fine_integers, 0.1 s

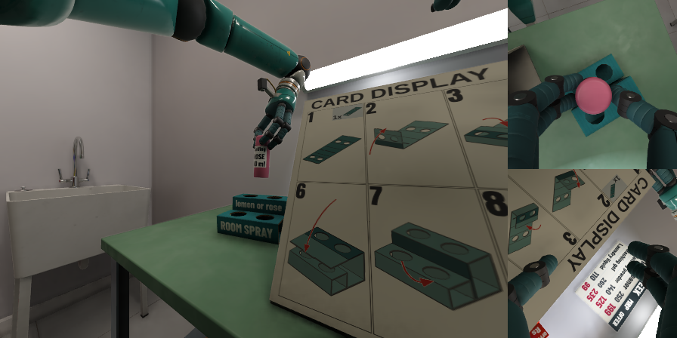R 447 -18 314, 59 59 -55, 0 68 74, 73, tips 0 -46 146, 12 44 146, -12 45 147. L 492 308 218, -45 16 -88, 30 95 2, 26, tips 0 24 145, 12 -17 146, -12 -22 146. Base. Head 40 0. Camera 165 58 153, 76 65 0, 65 -76 0
44703,-1843,31367,3381,23324,10241,7272,0,-4551,14575,1151,4394,14648,-1151,4470,14686,49228,30771,21847,-3996,-26207,-1257,2635,0,2399,14508,1152,-1722,14650,-1151,-2169,14585,0,0,0,7063,-12

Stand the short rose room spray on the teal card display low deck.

44701,-1830,31344,3387,23327,10238,7283,0,-4608,14573,1152,4451,14689,-1151,4413,14653,48654,30180,19670,-1893,-26558,-614,1121,0,808,13990,1152,-512,14235,-1151,-915,14182,0,18,0,7073,9
